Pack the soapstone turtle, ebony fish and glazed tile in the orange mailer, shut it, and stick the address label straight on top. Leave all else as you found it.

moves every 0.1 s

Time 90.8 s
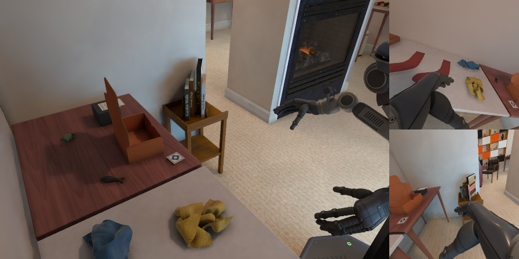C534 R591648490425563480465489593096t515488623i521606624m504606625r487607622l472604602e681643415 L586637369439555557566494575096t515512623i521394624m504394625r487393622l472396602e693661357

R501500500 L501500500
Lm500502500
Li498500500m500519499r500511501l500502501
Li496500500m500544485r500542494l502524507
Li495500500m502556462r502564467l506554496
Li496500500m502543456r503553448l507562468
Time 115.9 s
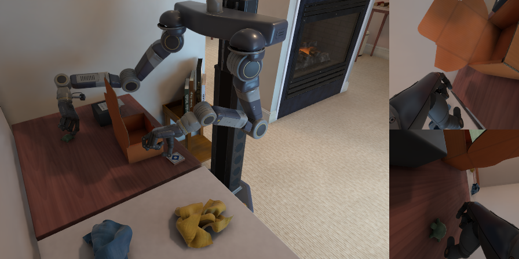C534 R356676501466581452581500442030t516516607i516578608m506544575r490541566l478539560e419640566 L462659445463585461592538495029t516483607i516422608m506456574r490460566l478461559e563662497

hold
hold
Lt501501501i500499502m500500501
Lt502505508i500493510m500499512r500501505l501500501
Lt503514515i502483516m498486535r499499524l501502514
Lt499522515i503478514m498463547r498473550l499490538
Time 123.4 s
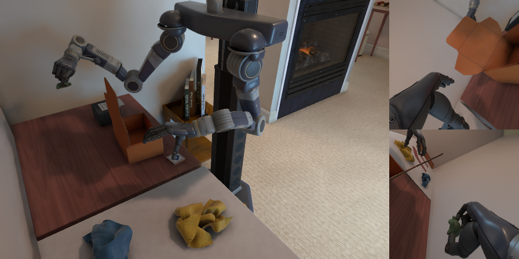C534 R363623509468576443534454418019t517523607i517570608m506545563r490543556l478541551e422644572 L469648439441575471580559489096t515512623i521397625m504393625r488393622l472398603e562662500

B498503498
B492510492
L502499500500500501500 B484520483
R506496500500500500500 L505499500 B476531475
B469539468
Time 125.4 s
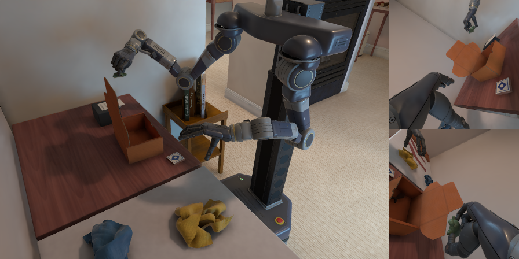C534 R414623535455576453512453412019t517523606i517570608m506545566r490541559l479540553e488644581 L500648441435574487574560469096t515512623i521397625m504393625r488393622l472398603e605662477

hold
R504507491501500500500
R509514479503501501500
R514522467507502503500
R516527460511502504500
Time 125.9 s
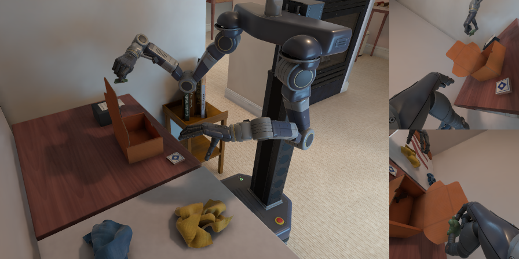C534 R417629528453578458512458410019t517523606i517570608m506545566r490541559l479540553e492648578 L500648441435574487574560469096t515512623i521397625m504393625r488393622l472398603e605662477

R518529456512502504500
R519529455512503503500
R520528455513503502500t499502499
R519528456514502502500t499503499
R517529456514501502500i501495498m500500499r500501499l500501499
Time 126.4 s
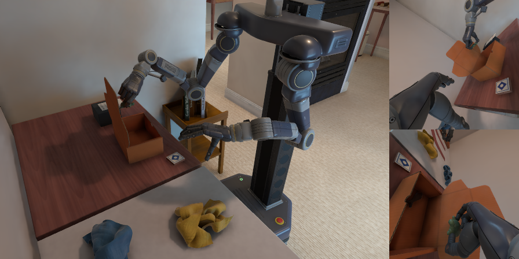C534 R426646504447583480509482402019t517523606i517570608m506545566r490541559l479540553e499654569 L500648441435574487574560469096t515512623i521397625m504393625r488393622l472398603e605662477

R515529458514501501500t499504499i501494498m500500498r500501498
R512524467512501501500l500501498
R508517478508501501500t500505498i501493497m500500498r500501498
R505509489504501501500
Rt500503498i501495498
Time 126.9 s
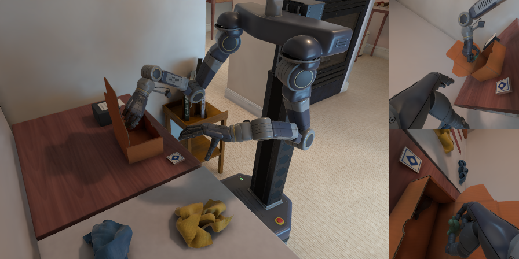C534 R431657489446584497507501400019t517523607i517570608m506545564r490543557l478542551e498654563 L500648441435574487574560469096t515512623i521397625m504393625r488393622l472398603e605662477

Rt499501499i500497499
Rm500500502r500499501l500499501
Rr500499502l501499502
Rm500500503
R500499501
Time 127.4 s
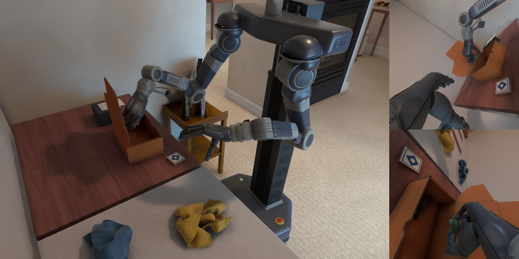C534 R432657489445584497507501400019t516523606i517570608m506545565r490542558l479541553e498654563 L500648441435574487574560469096t515512623i521397625m504393625r488393622l472398603e606662477

hold
R500499501
hold
hold
R500509499500499499500
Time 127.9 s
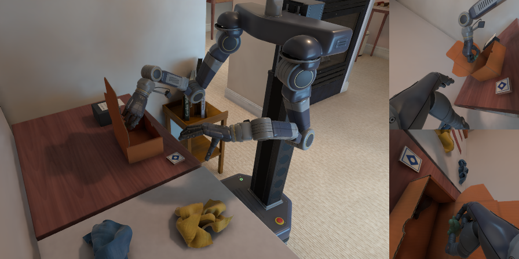C534 R431657489445584497508501400019t516523606i517570608m506545567r490542559l479541553e498654563 L500648441435574487574560469096t515512623i521397625m504393625r488393622l472398603e605662477

R500520498
R500527498
R500529499
R501530500
R501530500
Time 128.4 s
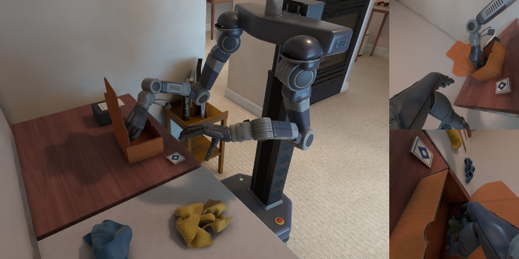C534 R431671489446584496508501400019t516523606i517570608m506545567r490542559l479541553e504658564 L500648441435574487574560469096t515512623i521397625m504393625r488393622l472398603e605662477

R501529500
R501527501
R501520501
R501512500
R501505500
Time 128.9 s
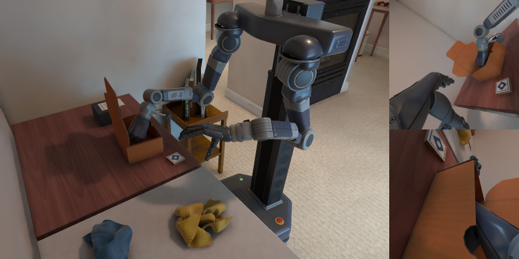C534 R431685488446584496508501400019t516523606i517570608m506545567r490542559l479541553e509660564 L500648441435574487574560469096t515512623i521397625m504393625r488393622l472398603e605662477

R501501500
hold
hold
R500498501t500501500r500500501 L501498501t500496501i500503500m500505500r500504500l500504502
R500497501i500499500r500500501 Lt500489501i500511500m500513500r500512500l500511505
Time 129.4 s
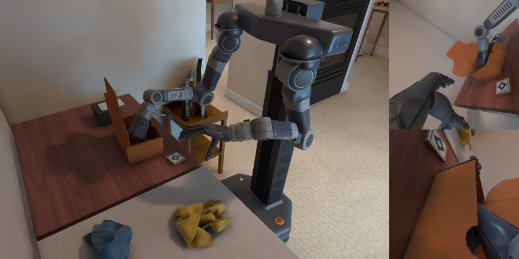C534 R431684488446584496508501400019t516523606i517570608m506545567r490542559l479541553e509660564 L500647441435574487574560469096t515510624i521400626m504396625r488396622l472401605e605662477

Rt500499500i500501500r500500499 L501498500i500510500m500513500l500511505
R501498500t500498500i500502500r500500499 L501499500t500487500i500507499m500513500r500511500l500512503
Rt499496500i499504500 Lt499488500i500508499m500512500r500511500l500512501
R501497500t499493501i499508500m500500502r500500502l500500502 Lt500487500i500511500m500512500r500511500l500511500
R501489501m500499505l500499504 Lt500487500i500511500m500512500r500511500l500510499
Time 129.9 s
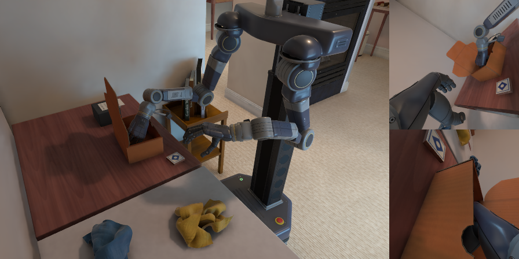C534 R431683488446584496508501400028t516517607i516576608m506545568r490542559l479540554e509660564 L500647441435574487574560469059t515490624i521416625m504417625r488414622l473421609e605662477

R501479501m500499505 Lt500489500i500512500m500512500r500512500l500503500
R502471500m500499505r500500502l500499504 Lt500490500i500512500m500511500r500512500l500505500
R504467500500498500500e485493502 Lt500492500i500505500m500505500r500507500
R513467499500495501500m500500502r500500502 Lt500497500i500505500m500504500r500505500
R525469498499492502500r500500502 Lt500497500r500503500
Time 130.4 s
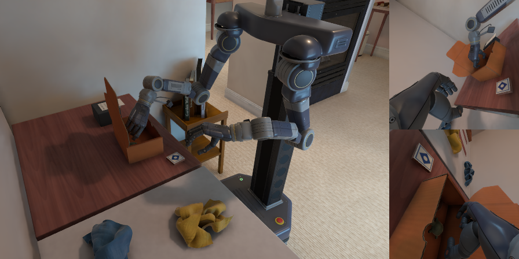C534 R435667488445584493513501401031t515515607i516579608m506543574r490542562l478539559e504657565 L500647441435574487574560469035t515478624i521428626m504428625r488427622l472427609e605662477

R537472494499489502500l501500501 Li500503500m500501500
R543477492499487502500r500500502 Lt500493499i500505499m500502500
R546484488499486501500 Lt500499500i500501500m500501500
R547491484499486501500r500499501 Li500499500
R548496481499486501500r500499501 Lm500499500
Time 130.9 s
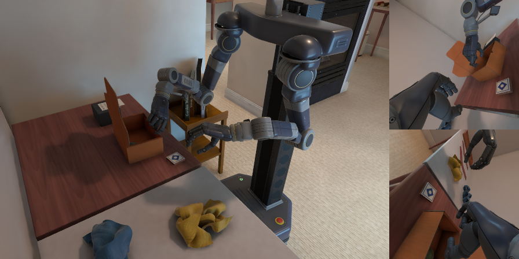C534 R459658481446581478537500407031t515515607i516579608m506543574r490541565l479539560e509660565 L500647441435574487574560469031t515476624i521431625m504430625r488429622l472427609e605662477

R547501479499486500500
R543505477499487499500r500499501
R539509477499487499500
R531517481499488499500
R522523487499488500500
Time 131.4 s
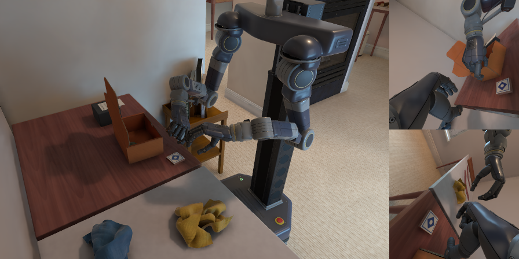C534 R479664469454581465558498419031t515515607i516579608m506543574r490540566l479539560e514662563 L500647441435574487574560469032t515476624i521430625m504429625r488429622l472427609e605662477

R513525493499490500500
R506523497499492500500
R503515500
hold
hold
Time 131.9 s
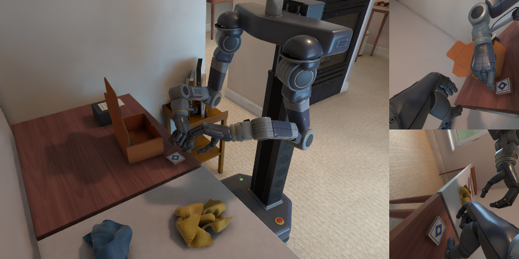C534 R482672468457581460566497425031t515515607i516579608m506543574r490540566l479539560e519663565 L500647441435574487574560469032t515476624i521430625m504429625r488429622l472427609e605662477

hold
R500499500
hold
L500500501
hold
hold
L501499501
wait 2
Rt501499503i500503505m500500504r500500501
Rt502492512i501511514m499503521r499499514l500499504
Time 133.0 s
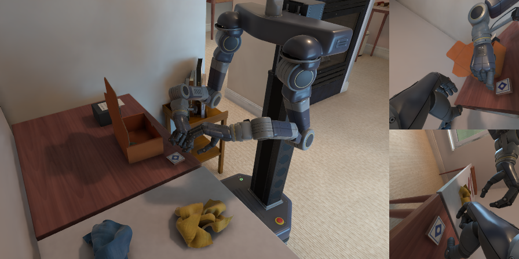C534 R482672468457581460566497425031t516515608i516579609m506543574r490540566l479539560e519663564 L500647441435574487574560469032t515476624i521430625m504429625r488429622l472427609e605662477

Rt501482516i502521516m498524543r498511539l500500525
Rt499477512i504522510m498555546r496544554l497522546
Rt499482505i505514503m499553530r498564541l493558540
Rt500489500m500540510r499550518l492564518
Rt499495499i502501500m500519500r501530500l495544499
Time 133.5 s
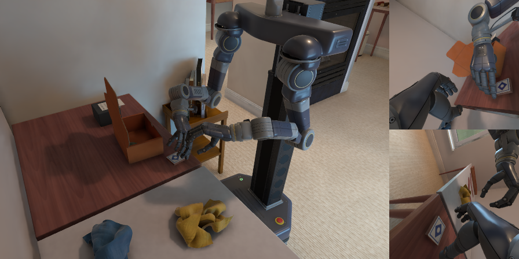C534 R482672468457581460566497425096t516490624i521605624m504597626r487595623l473586609e519663564 L500647441435574487574560469032t515476624i521430625m504429625r488429622l472427609e605662477

Rr500512498l499518494
hold
R500500501t499508501i500496501m500496499r500496500l501498501
R499503503t500510501i500488501m500488500r500488500l501491504
R498506505t500509501i500488501m500488500r500488500
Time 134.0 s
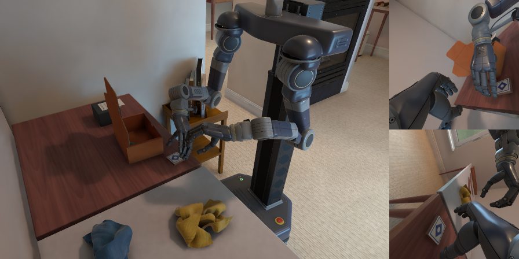C534 R481672468457581460566497425092t515494624i521600626m504601625r488600622l472600605e519663565 L500647441435574487574560469032t515476624i521430625m504429625r488429622l472427609e605662477

R498509506t500506500i500495500m500494500r500496500l500493503
R499511506500499500500t500505500i500496500m500495500r500496500
R500512504t500506501i500499500m500499500
R500512502t500503500i500498500m500497500r500497500
R500510500t500505500m500499500
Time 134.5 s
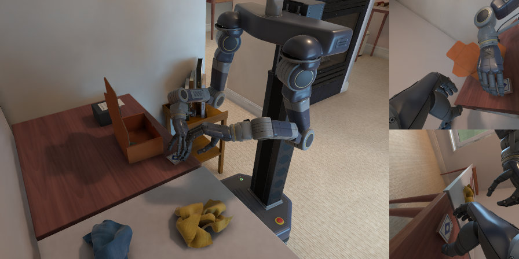C534 R481678470458581459566497425075t515503625i521592626m504593625r488592622l472593607e524664566 L500647441435574487574560469032t515476624i521430625m504429625r488429622l472427609e605662477

R501508500t500508500i500497500m500498500
R501506500t500499500i500499500
R500505501
hold
hold
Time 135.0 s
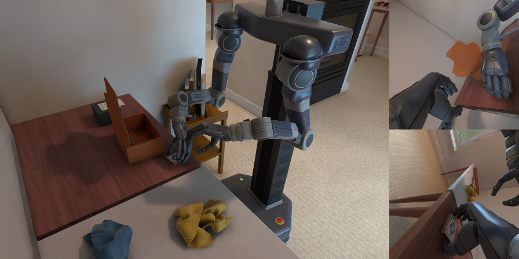C534 R480682470458581459566497425072t515503624i521591626m504591625r488592622l472593608e525664566 L500647441435574487574560469032t515476624i521430625m504429625r488429622l472427609e605662477

R501500500
hold
Rt500504500i500497500m500496500r500496500l500491502
Rt500505500i500496500m500495500r500495500l500490502
Rm500495500r500495500l500491501
Rt500504500i500496500m500495500r500495500l500495500
Rt500504500i500496500m500495500r500495500l500496500
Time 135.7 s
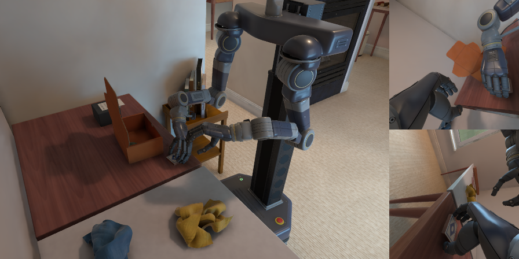C534 R481682470458581459566497425064t515508624i521588626m504586625r488586622l472582609e525664566 L500647441435574487574560469032t515476624i521430625m504429625r488429622l472427609e605662477

Rt500504500i500496500m500495500r500495500l500495500
Rt500504500i501495500m500495500r500495500l500495500
Rt500504500m500495500r500495500l500495500
Rt500504500i501495500m500495500r500495500l500495500
Rt500504500i500495500m500495500r500495500l500495500
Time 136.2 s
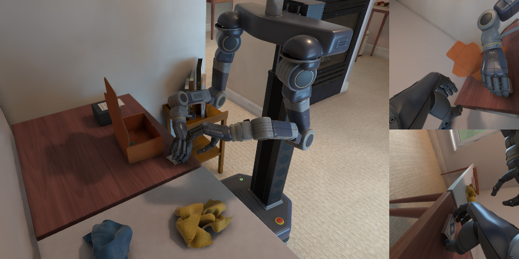C534 R481682470458581459566497425052t515513624i521584625m504578625r488579622l472575609e525664566 L500647441435574487574560469032t515476624i521430625m504429625r488429622l472427609e605662477

Rt500504500i500495500m500495500r500495500l500495500
Rt500499500i500495500m499500500r500495500l500495500
Rt500503500i500499500m500499500r500499500l500504500
Rt500508499i500498500m500499499
Rt501514498i500495499m500497499
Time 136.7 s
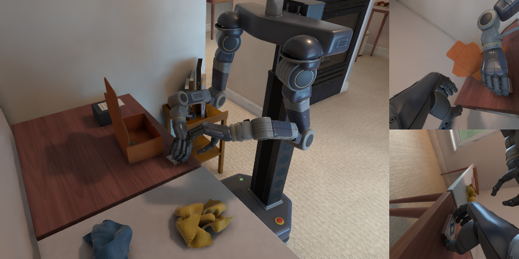C534 R481682470458581459566497425050t515514625i521582625m504577626r488574622l472574609e525664566 L500647441435574487574560469032t515476624i521430625m504429625r488429622l472427609e605662477

hold
Ri500493500m500494499r500499500l501500500
Rt500511499
hold
hold
R501488500500502501500
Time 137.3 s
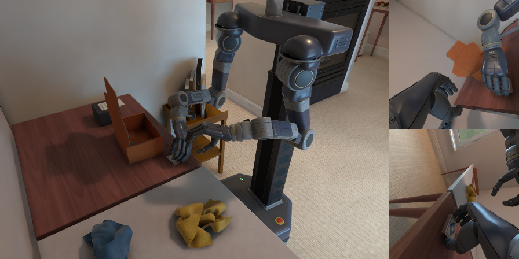C534 R481681470458581460566497425049t515515624i520582626m504577626r488573622l473575609e525664566 L500647441435574487574560469032t515476624i521430625m504429625r488429622l472427609e605662477

R500475500500504501500
R500467500500510500500
R500465500501516499500
R500465500501518499500
R498466501501519500500
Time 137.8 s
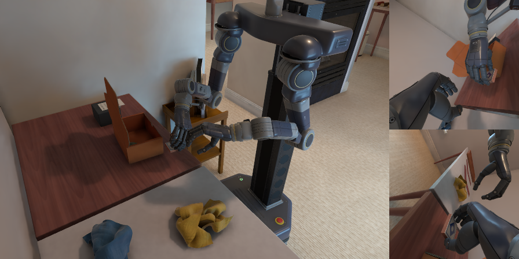C534 R480664470450582472546498411049t515515624i521581626m504577626r488573622l473575609e520663564 L500647441435574487574560469032t515476624i521430625m504429625r488429622l472427609e605662477

R495467503501519500500
R491468505501519500500
R483471509501519500500e473490490
R476475514501519500500e475490492
R470482521501519500500e482493495
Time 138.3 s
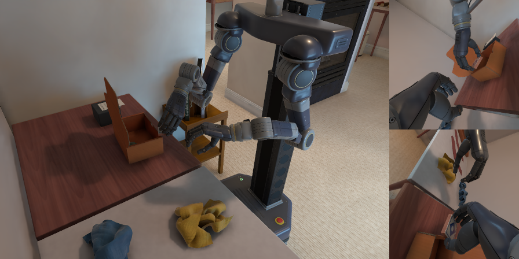C534 R470649476443582493512500401049t515515624i521581626m504577626r488573622l473575609e507659558 L500647441435574487574560469032t515476624i521430625m504429625r488429622l472427609e605662477

R467488524501518500500
R465495527501518500500
R465502528500519500500
R464511529500519499500
R463517528501518499500
